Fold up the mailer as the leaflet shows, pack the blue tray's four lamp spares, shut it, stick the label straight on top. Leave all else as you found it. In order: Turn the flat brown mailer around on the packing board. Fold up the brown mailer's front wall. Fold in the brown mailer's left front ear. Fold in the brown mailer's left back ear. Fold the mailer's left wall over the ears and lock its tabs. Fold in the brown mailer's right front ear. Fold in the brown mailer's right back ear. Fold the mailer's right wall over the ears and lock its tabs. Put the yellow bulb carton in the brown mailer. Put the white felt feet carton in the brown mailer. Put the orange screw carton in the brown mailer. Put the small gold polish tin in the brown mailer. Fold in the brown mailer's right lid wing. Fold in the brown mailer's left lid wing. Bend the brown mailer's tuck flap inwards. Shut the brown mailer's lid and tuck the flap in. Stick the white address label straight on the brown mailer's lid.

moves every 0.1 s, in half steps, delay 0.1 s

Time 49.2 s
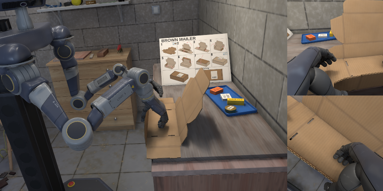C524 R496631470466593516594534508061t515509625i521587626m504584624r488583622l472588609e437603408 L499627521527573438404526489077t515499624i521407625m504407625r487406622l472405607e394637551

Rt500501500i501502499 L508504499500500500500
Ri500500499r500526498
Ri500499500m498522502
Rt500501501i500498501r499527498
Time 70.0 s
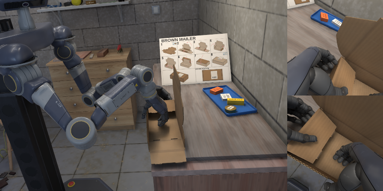C524 R497627472463590523593536506058t515510624i521583626m504583625r488580622l472580609e439603410 L512625499542556429421484441056t518491624i521419625m504420626r488419621l473420609e412634555

R537478545527512464500t500498500 L492506501499488504500
R546510553527514464500 L492506499501488504500t497493500i499507500m500504500r500501500l500499500
R548532551525516464500i500501500 L492506499501488504500m500504500r500505500l500504500
R530538536514510476500t502510501 L491508494499490504500m500504500l500505500
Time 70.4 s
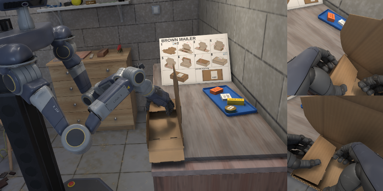C524 R506621481490590543600510502073t513497624i521585625m504585625r488586621l472588609e434608410 L511625499548557433428482433050t518485625i521419626m504422625r488423621l473421609e413633554

R514540523504504489500t504519501 L493512491499490506500
Rt502514500 L499510496499490506500t497496499i500509499m500504500r500504500l500504500
R499504504t500502500 L496502499500490502500t498495499i500507499m500504500r500504500l500504500
L492498499500492500500t499495499r500504500l500504500
